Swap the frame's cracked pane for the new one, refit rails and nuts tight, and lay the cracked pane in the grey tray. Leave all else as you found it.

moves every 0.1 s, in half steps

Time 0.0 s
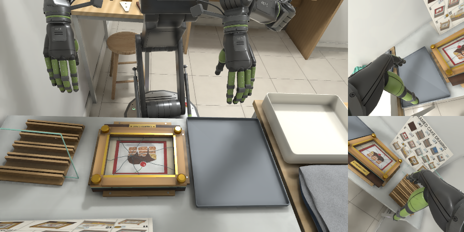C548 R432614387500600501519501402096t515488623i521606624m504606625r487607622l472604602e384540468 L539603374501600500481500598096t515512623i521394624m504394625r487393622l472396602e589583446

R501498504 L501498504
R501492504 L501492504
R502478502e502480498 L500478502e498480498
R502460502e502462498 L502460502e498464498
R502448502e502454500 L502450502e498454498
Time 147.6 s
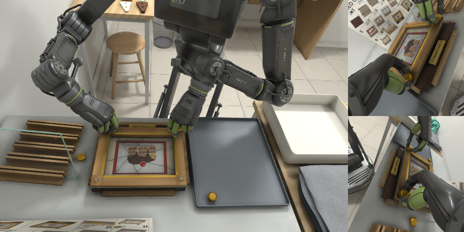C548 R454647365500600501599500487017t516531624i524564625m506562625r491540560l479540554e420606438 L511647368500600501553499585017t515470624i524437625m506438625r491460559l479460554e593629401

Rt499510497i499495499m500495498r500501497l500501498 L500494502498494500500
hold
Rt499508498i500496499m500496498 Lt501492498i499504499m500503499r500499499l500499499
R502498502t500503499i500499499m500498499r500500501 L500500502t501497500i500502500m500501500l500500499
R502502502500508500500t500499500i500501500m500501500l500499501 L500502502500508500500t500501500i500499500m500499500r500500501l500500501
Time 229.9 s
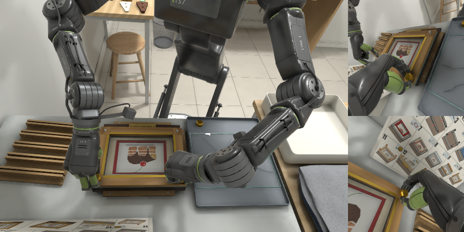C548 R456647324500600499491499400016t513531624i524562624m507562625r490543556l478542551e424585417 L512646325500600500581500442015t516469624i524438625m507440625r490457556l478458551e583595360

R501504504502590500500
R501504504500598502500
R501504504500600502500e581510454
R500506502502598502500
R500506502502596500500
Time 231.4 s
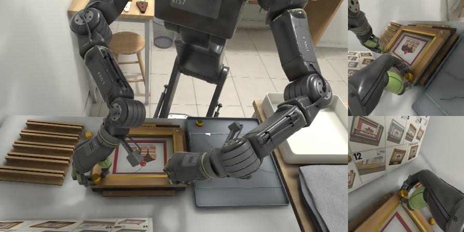C548 R456647323500600500416500446021t514528625i524564625m507564625r490543556l478542551e442586406 L512647325501600500596499472021t515472624i524435626m507436625r490457556l478458551e592597363

R497496505500400500500t500495499m500505500r500499502l500500503 L501496504500402502500t500506500m500493499r500501502e554530538
R498496502500402500500i500503500r500498506l501498505 L499496504500404502500t500503501i499496500m500495500r500502506l501502505e524560550
R498496502498408498500t501499500r500499504l500499503 L499498504498410500500t500501500i499499500m500499500r500501504l501501504e502566551
R498498502498412498500r500499507l501498503e458476523 L498498502498414500500r500501506l501502504
R498496502500420498500r500499505l501499503 L498496502500420500500r500501505l501501503
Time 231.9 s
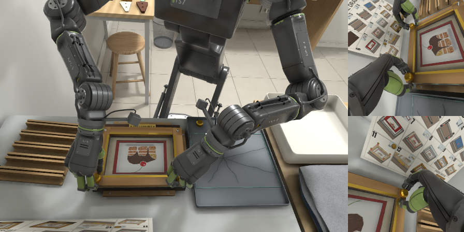C548 R456648324499600500488500401031t514523624i524569625m507569625r490541562l478540556e424582416 L513647326500600500583500556031t515476624i524430626m507430625r490459562l478461556e599609375

R498496500500430498500r500499503l501499503 L498498502500430500500
R500496500498436498500i500501500r500500501 L501500504500436500500r500500502l500500502
R500496500498438500500t500503500i500500501m500498500r500500501l500500501 L501498504500438500500t500499500i500503500m500502500r500500501l500499502
R498498502498438500500t500505500i500492500m500496500 L498498502500438498500t500491500i500506500m500505500
R500498502498436500500t500505500i500493500m500496500 L498500502500436498500i500506500
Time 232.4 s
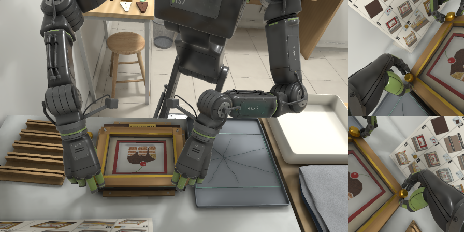C548 R456648324499600500542501409029t515525624i524569625m507568625r490540566l479539559e424582416 L513646326500600500540500592029t515476624i524432626m507431625r490460566l479461559e590617379

R502498502500434500500t500505500m500496500 L499500504500436500500t500496500i500506500m500505500
R503498504500440500500t500504500i499501500m500496500 L500498502500442500500t500502500m500505500
R503498506498464498500t500504500m500496500 L500500502500466498500t500497499i500503499m499501500
R503498504498494500500t501505498i499496499m500499499r500500499 L500500502500496498500t501489497i499505498m499502498r500500498l500500498
R501498504500526502500t501511496i499493498m499497498r500500497l501501498 L501498504500528498500t502484495i499507497m499504497r500500497
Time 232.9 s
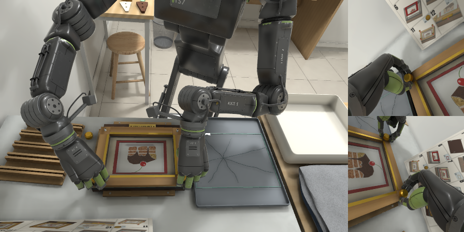C548 R456648323500600500578500437019t515530625i524565625m507563625r490540566l479539559e432584411 L512647326500600500496500600019t515471624i524437626m506437625r490460566l479461559e580621382

R501498504500552502500t501513496i499492498m499495498e458490525 L502498502500552500500t501489497i499506498m500503498r500500497l501500497
R500498502500562500500t502510498i499495499m500496499r500500497l501501497 L502498500500562500500t501489497i499507498m500504499r500500497
R500498502500562500500i499494499r500500497 L502496500500564500500t500487497i498508498m500505499r500500497l501499498
R500498502500562500500r500500497l500500498e482488512 L502496500500564500500t500485495i498509497m500506498r500500497l501500498
R500498502500564500500t502510497r500500497l500500498 L502496500500562502500t500485496r500500497l500500498
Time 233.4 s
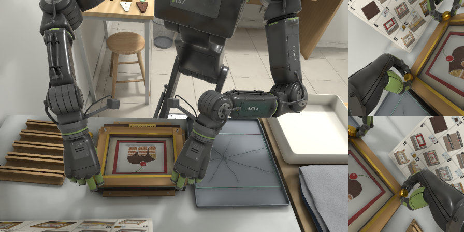C548 R456648324499600500539500408017t514531624i524564625m506562625r490540562l479540556e423580416 L513647326501600500544500590016t516469624i524437625m506438624r490460561l479460555e593616379

R501498504500564500500 L502496500500562502500l500500498
R501498504500568500500t502512496i499493498m500496498r500501497l500501498 L500496500500568500500r500499497l500500498
R500498502500578500500t502509497i499494498l500501498 L500496500500578500500
R498498502500588500500t503511497i499493498r500501498l500501498 L500496500500586502500t499486495l500499498
R500498502500590500500t503513496i499492498m499495498r500501498l500501498 L500496498500590502500e490460461
